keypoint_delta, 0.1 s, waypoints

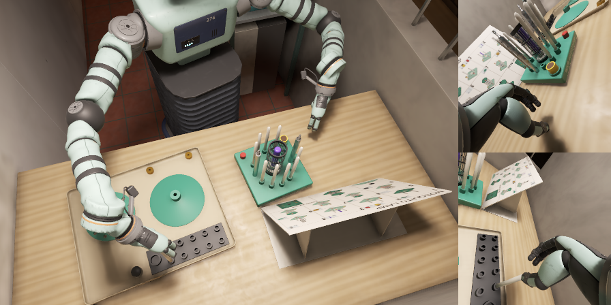R -169 809 160, 0 100 0, 89 0 -46, 22, tips 12 22 104, 20 57 105, 6 57 106. L 285 937 611, 0 100 0, 19 0 98, 30, tips 12 -18 105, 20 -61 106, 5 -61 105. Base. Camera 1000, 0 89 46, 100 1 0

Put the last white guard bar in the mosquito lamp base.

R493502493503499498494499501t500500500i500500500m500499500 L500500500500500505500499496t500500500i500500500m500500500 B500501500
